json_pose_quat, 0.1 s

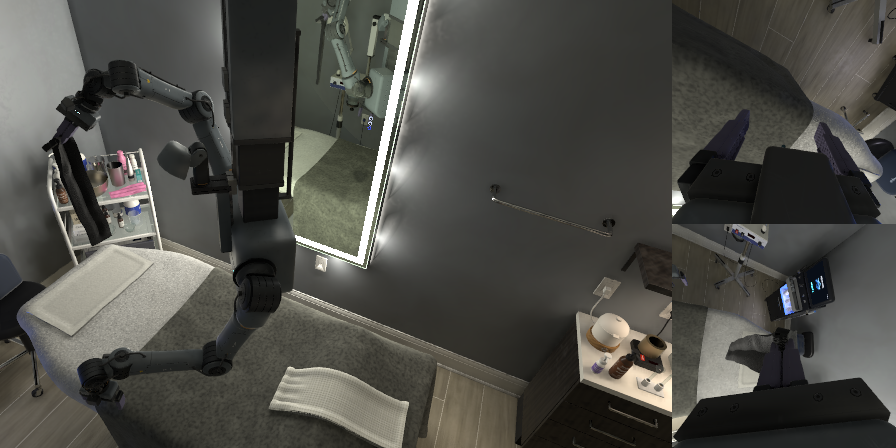R 536 -248 942, 66 6 -75, 72 -33 61, 7. L 539 185 204, 5 -13 -99, 91 -41 10, 94. Base. Camera 197 1064 1613, -32 -72 -62, -94 32 11
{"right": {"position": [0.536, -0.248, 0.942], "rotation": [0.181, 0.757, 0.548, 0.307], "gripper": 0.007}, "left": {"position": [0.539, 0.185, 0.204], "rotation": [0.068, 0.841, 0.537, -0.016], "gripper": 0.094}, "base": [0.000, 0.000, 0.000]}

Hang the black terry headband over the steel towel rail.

{"right": {"position": [0.536, -0.248, 0.964], "rotation": [0.180, 0.755, 0.551, 0.308], "gripper": 0.005}, "left": {"position": [0.540, 0.185, 0.226]}}
